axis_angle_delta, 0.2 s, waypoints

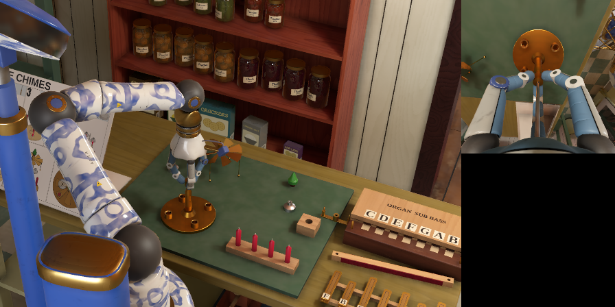R 458 -5 128, 1 0 -100, -81 59 0, 15, tips 0 -16 146, 13 8 146, -14 8 146. Base. Camera -922 -375 1246, 80 15 -59, 21 -98 4

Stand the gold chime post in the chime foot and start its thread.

position: 0.0 0.0 -0.1; rotation: 0.00 0.00 1.00 27.1; gripper: 2.7; thumb: 0.0 -0.5 0.0; index: 0.5 0.4 0.0; middle: -0.6 0.3 0.0
base: 0.0 0.0 0.0
